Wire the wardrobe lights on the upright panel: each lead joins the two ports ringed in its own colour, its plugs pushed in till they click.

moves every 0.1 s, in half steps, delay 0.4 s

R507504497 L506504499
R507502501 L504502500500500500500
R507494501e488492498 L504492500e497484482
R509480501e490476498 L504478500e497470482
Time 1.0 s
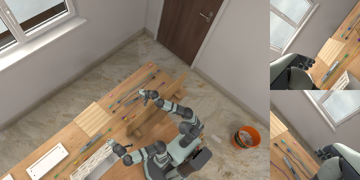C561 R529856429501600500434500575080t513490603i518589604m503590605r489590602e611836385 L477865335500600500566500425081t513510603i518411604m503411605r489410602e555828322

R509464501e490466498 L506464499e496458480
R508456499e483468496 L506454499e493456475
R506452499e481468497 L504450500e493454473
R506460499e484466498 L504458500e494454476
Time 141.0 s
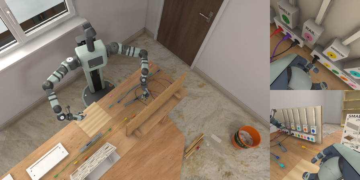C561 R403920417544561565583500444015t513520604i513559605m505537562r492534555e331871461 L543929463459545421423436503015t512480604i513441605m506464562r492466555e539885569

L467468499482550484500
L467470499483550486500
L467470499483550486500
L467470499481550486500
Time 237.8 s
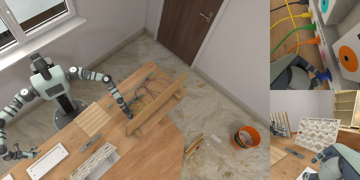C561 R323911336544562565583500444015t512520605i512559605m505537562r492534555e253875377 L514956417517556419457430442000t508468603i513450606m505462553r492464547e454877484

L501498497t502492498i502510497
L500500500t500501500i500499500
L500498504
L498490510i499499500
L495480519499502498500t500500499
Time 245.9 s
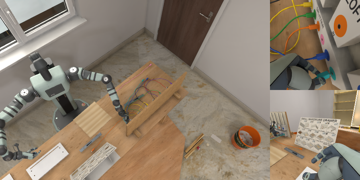C561 R323911336544562565583500444015t512520605i512559605m505537562r492534555e252875378 L503956411517557420459430442002t515471605i513450606m506462554r492463548e454874482

L502500499497504499500t501490497m500500499r500500499
L505500496
L507500495t501489496i502512495
L508498492t501486495i502514494
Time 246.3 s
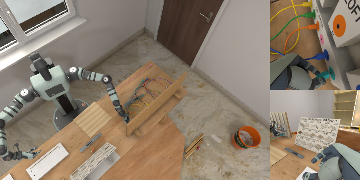C561 R323911336544562565583500444015t512520605i512559605m505537562r492534555e252875378 L503956411516557420458430442002t515471605i513450606m506462554r492463548e454874482

L507498491t503484494i503516493
L507498491t504482493i504518492
Lt505480492i504520491
Lt505479491i504522490
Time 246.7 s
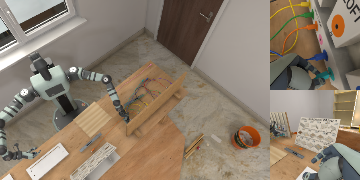C561 R323911336544562565583500444015t512520605i512559605m505537562r492534555e253875377 L504956410516556419457430443001t513470604i513451605m506462553r492463547e454875482

hold
Lt506475489i505525488
L504496489t507472486i506529484
L505496487t507471485i506530483
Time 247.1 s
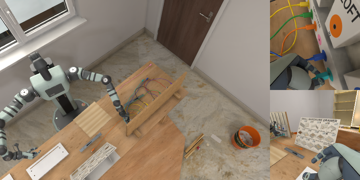C561 R323911336544562565583500444015t512520605i512559605m505537562r492534555e253875377 L505956410515557419457430443001t512470604i513451605m506462553r492464547e453875481

L507494482
L508492479
L508492477
L509492475
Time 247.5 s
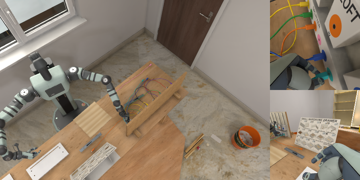C561 R323911336544562565583500444015t512520605i512559605m505537562r492534555e253875377 L505956409515557419458430443000t512469604i513451605m506462553r492464547e453875480

L509492476t506472485
hold
hold
hold
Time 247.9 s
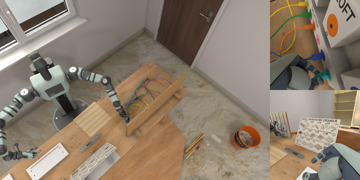C561 R323911336544562565583500444015t512520605i512559605m505537562r492534555e253875377 L505956408516557420458430442000t511468603i513450605m506462553r492464547e453875478

L502496490t505479491i505525489
L501498497t502493498i502509498
L501500502t500501500i500500499
L500498504i500499500
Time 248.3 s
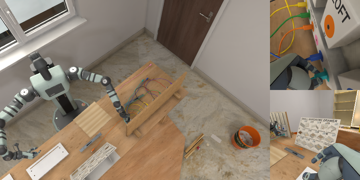C561 R323911336544562565583500444015t512520605i512559605m505537562r492534555e253875377 L506956408516557420458430442000t510467603i513449606m506462553r492464547e453875477

L498492510t500501500
L495482519
L492470538499504498500t501502500i500498500
L488464553499512494500t501507500i500495499m500501502r500501502
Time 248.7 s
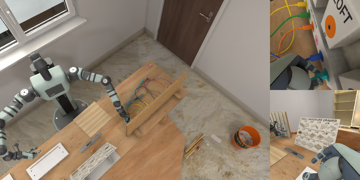C561 R323911336544562565583500444015t512520605i512559605m505537562r492534555e253875377 L506956408516556419457430443002t509469603i513447606m506462553r492464547e453875479

L480462576499526487500t502509501m500500504r500502505
L472466592498538479500t502508501m500501507r500502506
L466472599498544475500t502505501i500499500m500501506r500502506
L463480596498548475500m500500505
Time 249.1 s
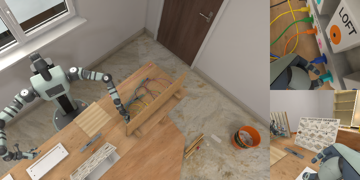C561 R323911336544562565583500444015t512520605i512559605m505537562r492534555e252875378 L504951415514556418454430445005t510471603i513445606m506462553r492464547e455871489

L461486593498548475500m500500503r500500503
L461492593498548475500
L461494593498548475500t500501500e433554613
L461496591498550475500m500500501
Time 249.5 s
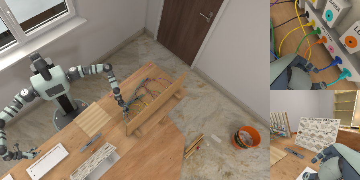C561 R323911336544562565583500444015t512520605i512559605m505537562r492534555e253875377 L497945434498554416429440463014t512479604i513441605m506464560r492466554e452873519

L461500591498548475500
L461504586498548475500
L461508586498548475500
L462510584498548475500
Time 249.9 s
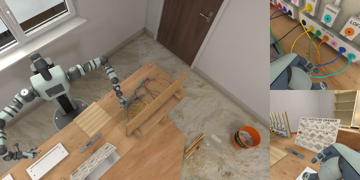C561 R323911336544562565583500444015t512520605i512559605m505537562r492534555e253875377 L489944453479556420412454491015t512480604i513441605m506464562r492466555e438884543

L461514582498548475500
L462516579497548473500
L463520577498548475500
L465524571498548475500
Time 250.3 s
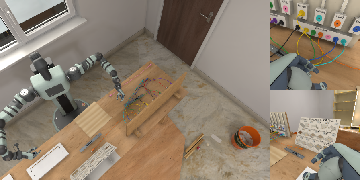C561 R323911336544562565583500444015t512520605i512559605m505537562r492534555e253875377 L480946472464560429407471522015t512480604i513441605m506464562r492466555e425887556

L469528565498546475500
L472532556497544477500
L477532543498536481500
L486526528498528486500
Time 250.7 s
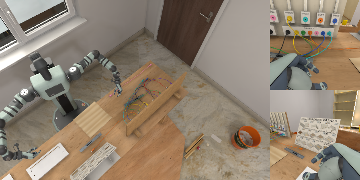C561 R323911336544562565583500444015t512520605i512559605m505537562r492534555e253875377 L472950488454567443416488554015t512480604i513441605m506464562r492466555e420884560

L493514514
hold
L498500501
hold
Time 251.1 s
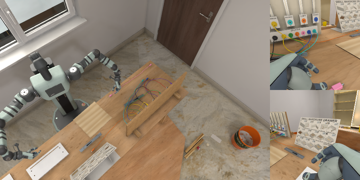C561 R323911336544562565583500444015t512520605i512559605m505537562r492534555e253875377 L467956498450574455433500574015t512480604i513441605m506464562r492466555e423881558

L496502500t501498500i500502500
L482510493t500496499i500503499
L468520487t501491498i501509498m500500498r500500498
L465528485500498500500t500499500i500501500m499500500r500501500
L470532485500496500500t501495499i501506499m500500499r500500499
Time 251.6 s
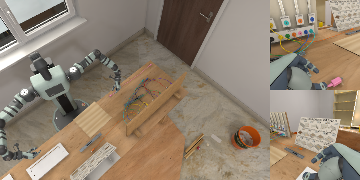C561 R323911336544562565583500444015t512520605i512559605m505537562r492534555e253875377 L467957498450574456434500575015t512480604i513442605m506464562r492466555e423881558

L478530490t500504501i499496501m500500501r500500501
L486526493t500502501i499499501
L492518497t500499501i500501501
L496512500t500496500i500504500
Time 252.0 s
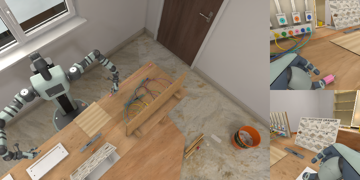C561 R323911336544562565583500444015t512520605i512559605m505537562r492534555e253875377 L461963495450574455433500574007t513475604i513446605m505464561r492466555e421884559

L498506501t500495500i501506500
L498504501t499495500i500505500
L498504501502498499500i501505500
Lt498499500i500505500
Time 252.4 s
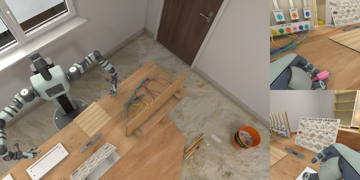C561 R323911336544562565583500444015t512520605i512559605m505537562r492534555e253875377 L459967494450574455433500574007t514475604i513447605m506464562r492466555e421886559

L497504503500500500500t499494498i501507498
Lt500487496i502513495m500500498r500500497
Lt501482493i503517492m500500497
L497502503
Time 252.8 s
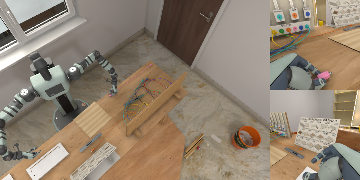C561 R323911336544562565583500444015t512520605i512559605m505537562r492534555e253875377 L459967493451574455432500573003t514473605i514450606m506464562r492466555e421886559

L498490501i502517493m500500497r500500498
L501474497501496502500t499483494m500500497r500500498
L509454490501482506500t500486495i501515494r500500498
L515442480502468510500t500491497i502511496m500500497r500500498
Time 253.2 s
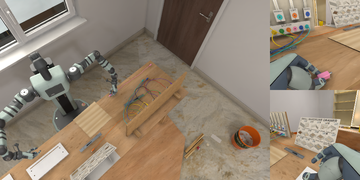C561 R323911336544562565583500444015t512520605i512559605m505537562r492534555e253875377 L459967494451574455432500574001t515471604i515452605m506464560r492466553e421886559

L526444469502458514500t500493498i501509497r500500498
L537452458501452517500m500500497r500500498
L544464451501450517500t501492498r500499498e495524498
L547472447503450518500m500499498
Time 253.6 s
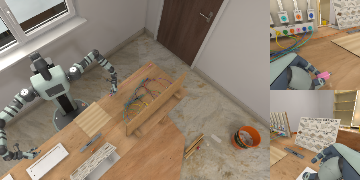C561 R323911336544562565583500444015t512520605i512559605m505537562r492534555e253875377 L461959491454573449424497565001t513471604i513451606m506463557r492466550e417884562

L550480444503450518500i501508497
L551484441503448516500r500499499
L554490438503448516500
L556492437501448517500
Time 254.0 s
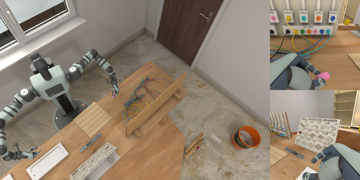C561 R323911336544562565583500444015t512520605i512559605m505537562r492534555e253875377 L470951481465568436407485534002t513472605i513451606m506463554r492465548e415887562

L557496434501448517500t501490497i501509497
L557500434503448518500
L560504431503448518500
L561506430503448518500t502489496i502511496
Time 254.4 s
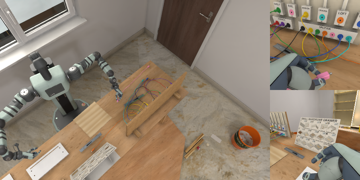C561 R323911336544562565583500444015t512520605i512559605m505537562r492534555e253875377 L482949467482566427404473499002t513472605i513451605m506462553r492464547e426888554

L563508429503448518500t502487496i502513496
L564510427503448516500t502486495i503515495
L565514422503448516500t502484495i503516494e545454326
L563516423501450517500t502483494i503518493
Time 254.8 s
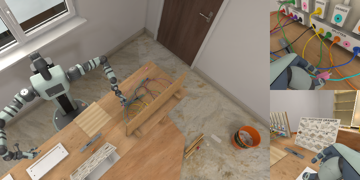C561 R323911336544562565583500444015t512520605i512559605m505537562r492534555e253875377 L495950452501566425415461464002t513471604i513451605m506462553r492464547e445880535

L551514432501462513500i502518492
L539510449501476508500
L525508467500488504500t502486495i502515494
L518504481t501491497i500510496
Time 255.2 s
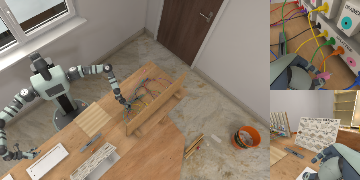C561 R323911336544562565583500444015t512520605i512559605m505537562r492534555e253875377 L510953437520568430438453437001t514471604i514451606m506462553r492464547e455870501

L509502492t501492498i500508497
hold
hold
hold
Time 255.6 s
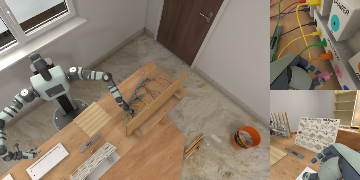C561 R323911336544562565583500444015t512520605i512559605m505537562r492534555e252875378 L517955428525569432448451430002t514471604i513451606m506462553r492464547e454872485

L499500498499496498500
L500502496496492495500
L502500495
L503498497
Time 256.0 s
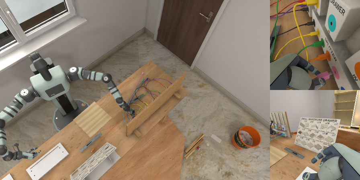C561 R323911336544562565583500444015t512520605i512559605m505537562r492534555e252875378 L518956428525569432448451431002t514471605i513451606m506462553r492464547e454872484

L503498497
L504500498
L502498499
hold
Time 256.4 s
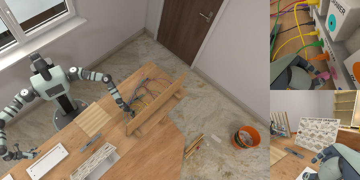C561 R323911336544562565583500444015t512520605i512559605m505537562r492534555e252875378 L518956427529567432449450430002t514471605i513451606m506462553r492464547e454873483

hold
hold
L501500502499500498500t502490496i502511496
L502500499t502489496
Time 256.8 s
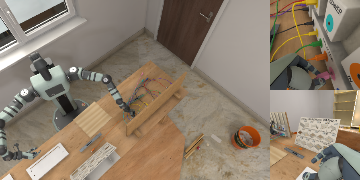C561 R323911336544562565583500444015t512520605i512559605m505537562r492534555e252875378 L519956426529567432449450430002t514471605i513451606m506462553r492464547e454873482

L504500498499500498500
L505498496
L506498493
L508498492t502487496i502514495
L506498493t503485495i503516494
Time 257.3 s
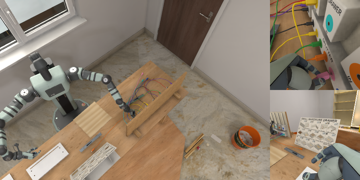C561 R323911336544562565583500444015t512520605i512559605m505537562r492534555e252875378 L519956426529567432449451430002t514471604i513451606m506462553r492464547e454874482

Lt504483494i503518493
Lt505482493i504520491
Lt505480492i504523490
Lt506475489i506527487
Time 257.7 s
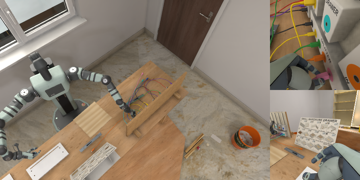C561 R323911336544562565583500444015t512520605i512559605m505537562r492534555e253875377 L520956425529567432449451430001t512470604i513451606m506462553r492464547e453874480

L503498492t507471485i507530483
L503498488i507531483
L506498484i507531482
L506496482
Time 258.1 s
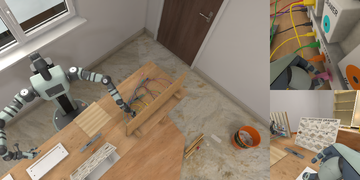C561 R323911336544562565583500444015t512520605i512559605m505537562r492534555e253875377 L520956425529567432449451430001t512470604i513451606m506462553r492464547e453874480

L505496481
L504496479
L504496479
L505496481496502500500
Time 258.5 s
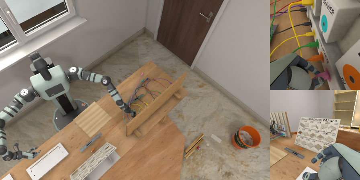C561 R323911336544562565583500444015t512520605i512559605m505537562r492534555e253875377 L521956424529567432449451429000t512469604i513451606m506462553r492464547e453875478

hold
Lt505473486
Lt504479491i505526488
L502498490t501493498i501510497
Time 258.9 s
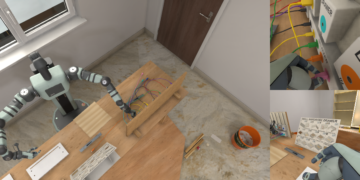C561 R323911336544562565583500444015t512520605i512559605m505537562r492534555e253875377 L521956424529568432449451429000t512468603i513450606m506462553r492464547e452875477

L501500497t501501500i500501500
L499500503i500500499
L498498505t501501500
L494488511t501501500i500500499
L488476512499502498500t501503500i500498500
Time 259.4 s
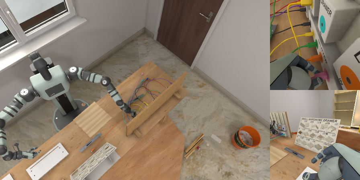C561 R323911336544562565583500444015t512520605i512559605m505537562r492534555e253875377 L521956424529567432449451430000t510468603i513448606m506462553r492464547e453875478

L471460504500508496500t501508501i500495500m500500502r500501502
L450454491501518493500t501509501i500494499m500502504r500501504
L426456471502532488500t501508501i500496499m500501506r500502505
L410464452502544484500i500499499r500501505
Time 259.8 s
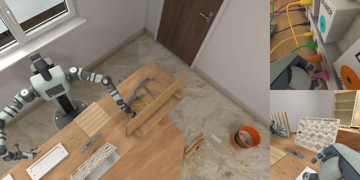C561 R323911336544562565583500444015t512520605i512559605m505537562r492534555e252875378 L521955424529567431448450430003t511470603i512446606m506462553r492464547e454873481

L400474439501550482500i500501500m499500505r500501504
L398484435501550482500i500502500r500500503
L398492430499550483500m500500502
L399496428499548483500m500499502r500500501
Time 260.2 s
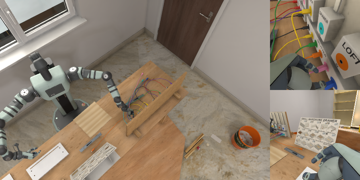C561 R323911336544562565583500444015t512520605i512559605m505537562r492534555e252875378 L509946420521565427434455440014t512478604i512439605m506464558r492466551e454866489

L400500425501548482500e494502461
L400504425501548482500
L400508425500548485500
L402510424500548485500
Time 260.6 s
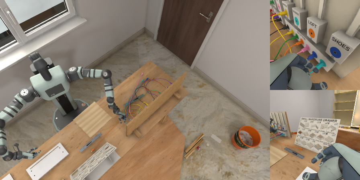C561 R323911336544562565583500444015t512520605i512559605m505537562r492534555e253875377 L488943405503564423412465468015t512480604i513441605m505464561r492466555e454863487

L404514424501548482500
L404518424501548482500
L406524423501550482500
L409526424499550483500
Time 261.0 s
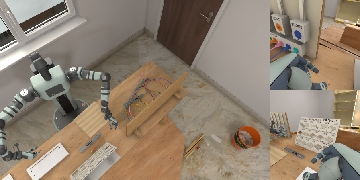C561 R323911336544562565583500444015t512520605i512559605m505537562r492534555e252875377 L466944388485566426403477500015t512480604i513441605m505463562r492466555e451864476

L420530434499548483500
L431534447500544485500
L452532464499536487500
L471526478501526491500
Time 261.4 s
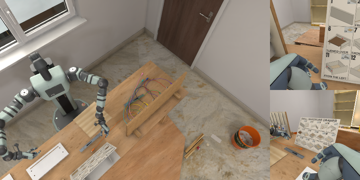C561 R323911336544562565583500444015t512520605i512559605m505537562r492534555e252875378 L446949372469570436407490534015t512480604i513441605m505463562r492466555e445866461

L488514492500514496500
hold
hold
hold
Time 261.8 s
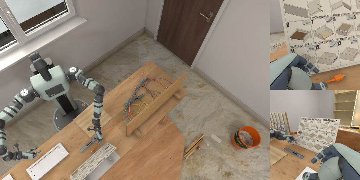C561 R323911336544562565583500444015t512520605i512559605m505537562r492534555e252875378 L433956361459574446420499560015t512480604i513441605m505463562r492466555e439872451

hold
L501498502
L503498501
hold
